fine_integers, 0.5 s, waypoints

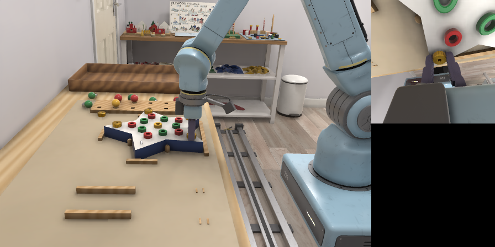R 447 -54 822, 0 0 -100, -2 -100 0, 23. Base. Camera 497 737 1181, -4 -92 -38, -100 3 3
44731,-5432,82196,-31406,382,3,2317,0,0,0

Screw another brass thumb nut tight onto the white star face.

45783,-6039,82189,-26156,17382,-5,0,0,5,1
